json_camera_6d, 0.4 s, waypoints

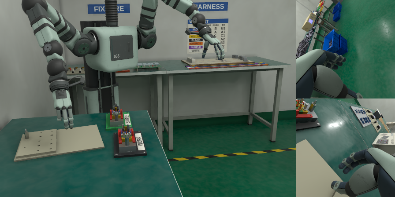R -272 86 924, 3 96 27, 33 25 -91, 25, tips 13 21 105, 20 58 106, 5 58 105, -8 34 55. L 315 -207 1351, 2 96 28, -66 -19 73, 81, tips 13 10 103, 18 -89 104, 3 -89 105, -11 -90 102. Base. Camera 416, -3 -96 -27
{"right": {"position": [-0.272, 0.086, 0.924], "rotation": [0.943, -0.120, 0.310, 0.330, 0.247, -0.911], "gripper": 0.025, "thumb": [0.013, 0.021, 0.105], "index": [0.020, 0.058, 0.106], "middle": [0.005, 0.058, 0.105], "ring": [-0.008, 0.034, 0.055]}, "left": {"position": [0.315, -0.207, 1.351], "rotation": [-0.753, 0.199, -0.627, -0.657, -0.192, 0.729], "gripper": 0.081, "thumb": [0.013, 0.010, 0.103], "index": [0.018, -0.089, 0.104], "middle": [0.003, -0.089, 0.105], "ring": [-0.011, -0.090, 0.102]}, "base": [0.000, 0.000, 0.000]}

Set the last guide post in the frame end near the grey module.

{"right": {"position": [-0.431, 0.086, 0.973], "rotation": [0.957, -0.106, 0.270, 0.288, 0.261, -0.921], "gripper": 0.025, "thumb": [0.013, 0.021, 0.105], "index": [0.020, 0.058, 0.106], "middle": [0.005, 0.058, 0.105], "ring": [-0.008, 0.034, 0.055]}, "left": {"position": [0.315, -0.207, 1.351], "rotation": [-0.753, 0.199, -0.627, -0.657, -0.191, 0.729], "gripper": 0.081, "thumb": [0.013, 0.010, 0.103], "index": [0.018, -0.089, 0.104], "middle": [0.003, -0.089, 0.105], "ring": [-0.011, -0.090, 0.102]}, "base": [0.000, 0.000, 0.000]}
